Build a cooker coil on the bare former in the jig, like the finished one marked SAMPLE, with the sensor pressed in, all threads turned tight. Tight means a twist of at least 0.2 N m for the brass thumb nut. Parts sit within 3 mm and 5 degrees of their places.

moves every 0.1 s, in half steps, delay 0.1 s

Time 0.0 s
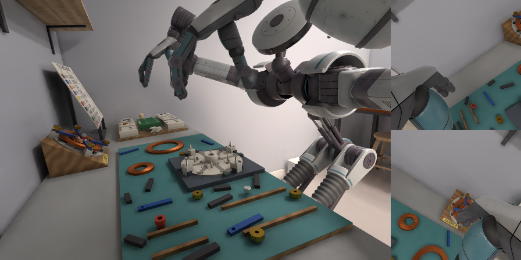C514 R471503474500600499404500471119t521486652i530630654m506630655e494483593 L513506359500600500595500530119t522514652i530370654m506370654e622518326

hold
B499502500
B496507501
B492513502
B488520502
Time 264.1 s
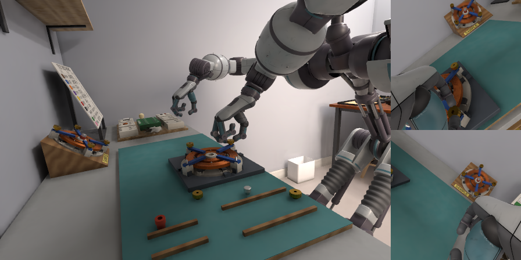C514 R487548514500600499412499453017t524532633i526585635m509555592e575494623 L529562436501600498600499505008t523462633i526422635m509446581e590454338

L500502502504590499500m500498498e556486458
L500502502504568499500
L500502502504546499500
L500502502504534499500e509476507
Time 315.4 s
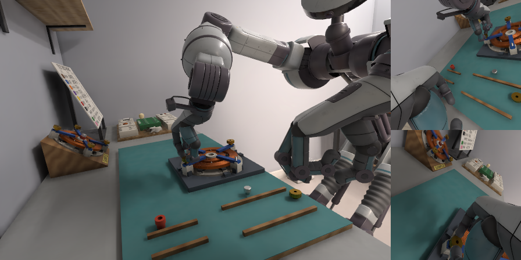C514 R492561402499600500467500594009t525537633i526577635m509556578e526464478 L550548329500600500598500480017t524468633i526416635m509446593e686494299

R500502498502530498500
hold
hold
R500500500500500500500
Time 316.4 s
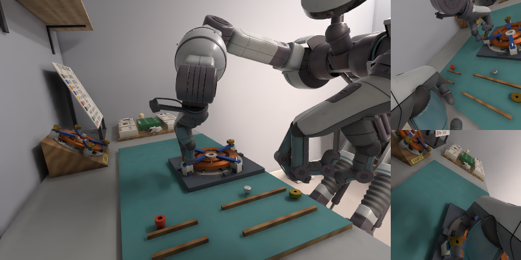C514 R492561402499600500479500598009t525537633i526577635m509556578e526466476 L550547330500600500598500480017t524468633i526416635m509446593e686494299

R498504500502462498500i500501500
R498504500500438500500e499468533
R496502503498412500500t500499500i500501499
R499500504498392498500t500498500i500501499e468502601
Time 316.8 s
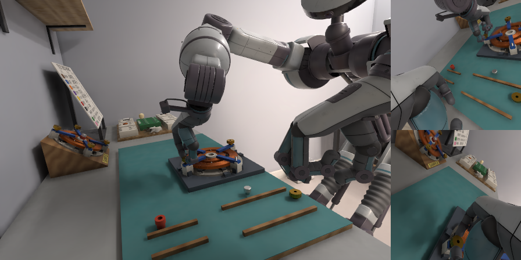C514 R492561402500600501448499585011t525536633i526579635m509556578e525461482 L550548330500600500598500480017t524468633i526416635m509446593e686494299

R499500504498382498500t500497500i500502500e458526627
R495502505496380499500t500498500
R494500503496380501500t500501500e482500625
R498498500496382501500t500501500i500501500m500499505e490496623
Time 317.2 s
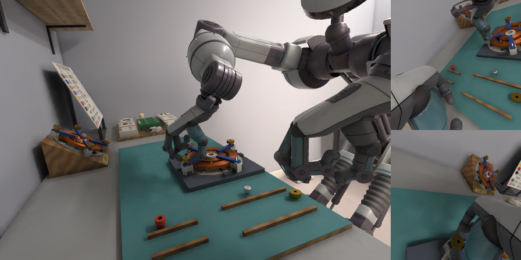C514 R491562403501600501402501518015t525533633i526581635m509556578e519463507 L550548330500600500598500480017t524468633i526416635m509446593e686494299

R500498498496388499500
R498500500495396497500e495518602
R496500501496410499500m500499505
R496498499496424499500t499501500m500500507e500512559
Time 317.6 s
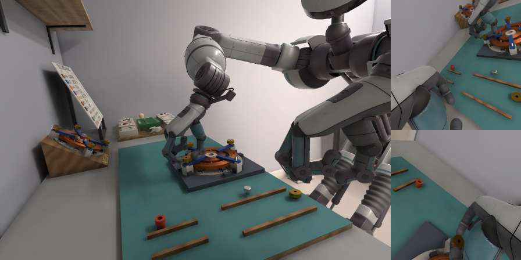C514 R491561402500600502417501444014t525534633i526581635m509555583e519465526 L550547330500600500598500480017t524468633i526416635m509446593e686494299

R498498498495434497500m500500507
R500498498495436497500m500500505
R498500498497440496500m499500503e496524527
R496500499498444498500
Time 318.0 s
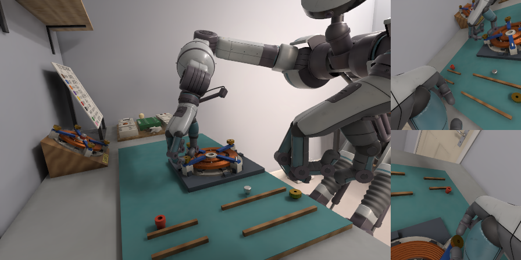C514 R491561402499600501453501412012t524535633i526582635m509554591e518469532 L550548330500600500598500480017t524468633i526416635m509446593e686494299

R497498496498446498500m500500501e487566520
R500502498498446498500m500500501
R500500498497444496500
R500500498499438496500
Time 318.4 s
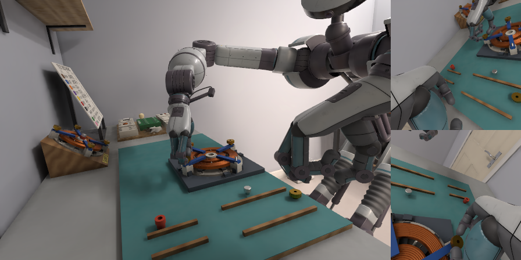C514 R490561402499600500490500400012t524535633i526582635m508554592e516483535 L550547330500600500598500480017t524468633i526416635m509446593e686494299

R500500498500434498500e490570475
R499500496500430498500
R501500496500420498500e491554437
R501502496502410498500
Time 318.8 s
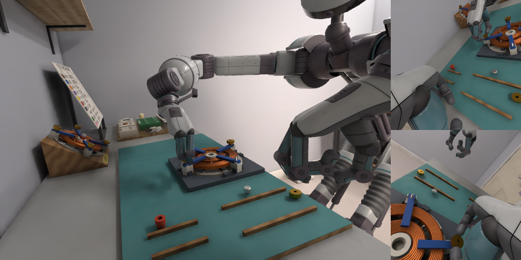C514 R490561402499600500538500408012t524535633i526582635m508554593e514496528 L550547330500600500598500480017t524468633i526416635m509446593e686494299

R503500495502398498500e497534387
R503498495502388498500
R503500495502382500500e513504356
R506500497502382500500
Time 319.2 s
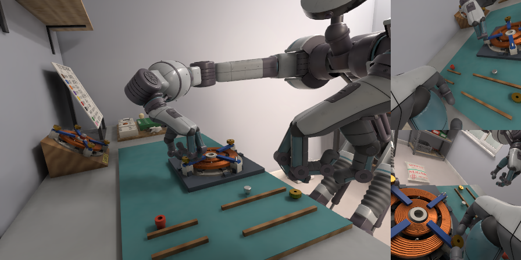C514 R491561401500600498591500458012t524535633i526582635m508554593e514502504 L550547330500600500598500480017t524468633i526416635m509446593e686494299

R506498499504382501500e524484366
R504498501504380501500
R504496499505382503500e529456406
R504500501505384503500e526428425
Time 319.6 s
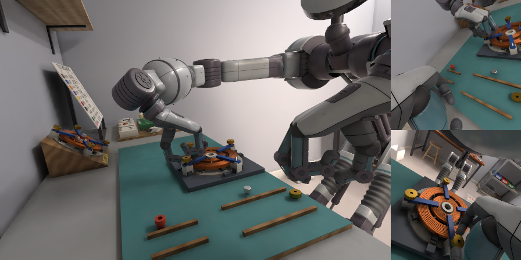C514 R491561401501600497591500541012t524535633i526582635m508554593e518498482 L550548330500600500598500480017t524468633i526416635m509446593e686494299

R502496502505396503500e524418447
R503498504504416501500
R501496504504444501500
R499502504502472502500
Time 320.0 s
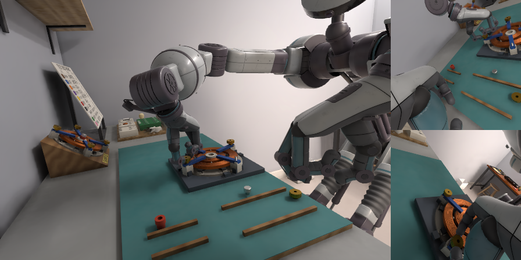C514 R492561402501600499545500589012t524535633i526582635m508554593e521487476 L550547329500600500598500480017t524468633i526416635m509446593e686493299

hold
hold
hold
hold
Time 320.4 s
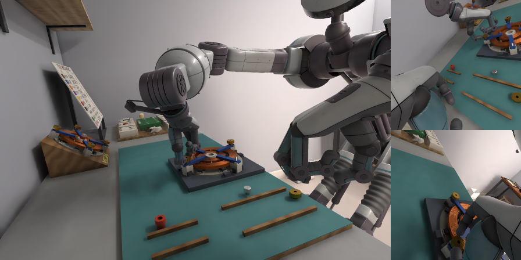C514 R492561402500600500538500592013t524535633i526582635m508554593e521487476 L550548330500600500598500480017t524468633i526416635m509446593e686493299

Ri500499500
R500500500500504500500i500495500
R500500500500508500500
R500500500500514500500i500495500e499502496
R500500498500532500500t500502499i500499499
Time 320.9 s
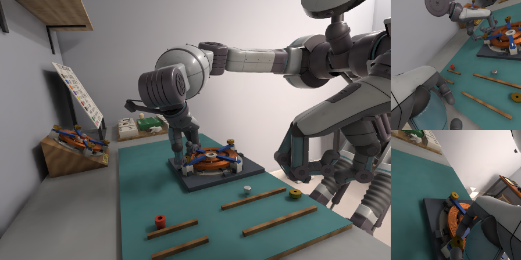C514 R492561402500600500542500591011t524535633i526578635m508554593e521487476 L550547330500600500598500480017t524468633i526416635m509446593e686494299

R500500498500556500500t501506498i501496498m500500497e496518501
R497500496500584500500t501509497i501493496m500499496e492524512
R495502497500606500500t501509497i501491496e485524533
R496504499500618500500i502491496m500500496
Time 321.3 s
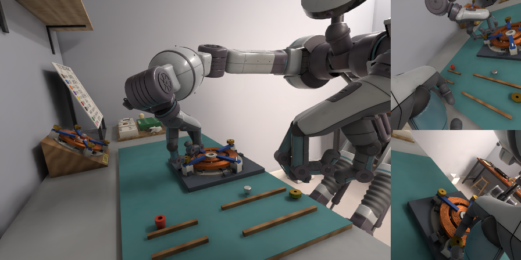C514 R492561401499600500579500562008t524538632i526578635m508554590e520491479 L550548330500600500598500480017t524468633i526416635m509446593e686494299

R496502499500620498500t501508498m500500496e474510589
R496502501498620498500m500500496
R496504501498620498500m500500496e475492632
R496504503498620498500m501500496
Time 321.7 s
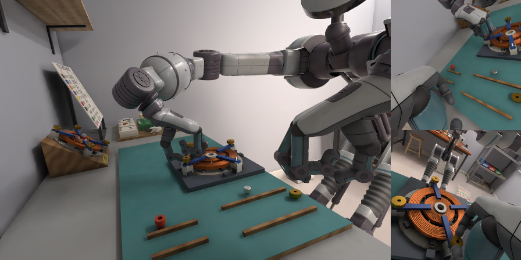C514 R491561401499600502598501481007t524538632i527578635m508554585e515491500 L550547330500600500598500480017t524468633i526416635m509446593e686494299

R496504503496618499500e491472641
R496504503496612501500m500500497
R497504505496606501500e507442602 Le500496502
R499504504496594501500m500501498
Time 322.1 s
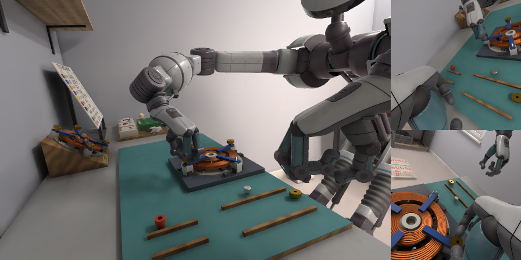C514 R490561401500600502552502415007t524538633i527578635m509554581e515482523 L550547330500600500598500480017t524468633i526416635m509446593e686493299

R501504504496580501500e520414545
R501504504496572501500m500502499
R500506502498564500500e534382482
R500504502498548502500
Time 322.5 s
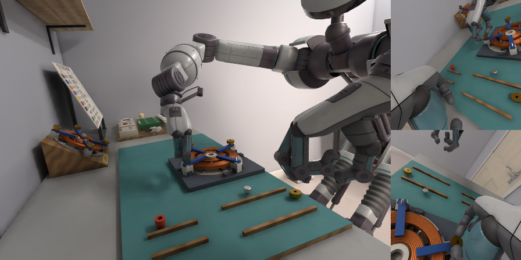C514 R490561402501600501497501400008t524538632i527578635m509555579e520462527 L550547330500600500598500480017t524468633i526416635m509446593e686493299

R500504502500534502500
R500506502500526502500
R500506502500524502500
R500504502500524502500
